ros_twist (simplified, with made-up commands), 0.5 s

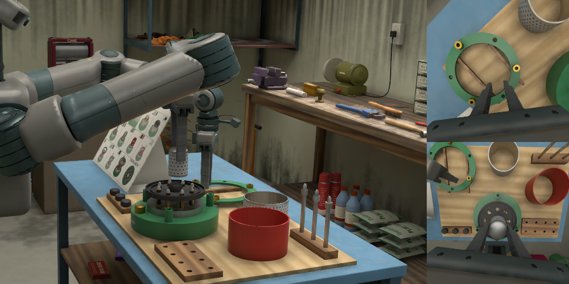R 519 2 214, 1 0 -100, -13 -99 0, 48. L 693 212 61, 0 0 -100, -53 -85 0, 33. Base. Camera -115 -1632 646, 40 89 -22, 92 -40 4

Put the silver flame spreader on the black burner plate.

right_twist: {linear: {x: -0.003, y: 0.001, z: -0.015}, angular: {x: 0.00, y: 0.00, z: 0.00}}
right_gripper: {position: 0.042}
left_twist: {linear: {x: 0.001, y: -0.001, z: 0.000}, angular: {x: 0.00, y: 0.00, z: 0.00}}
left_gripper: {position: 0.033}
cmd_vel: {linear: {x: 0.000, y: 0.000}, angular: {z: 0.000}}
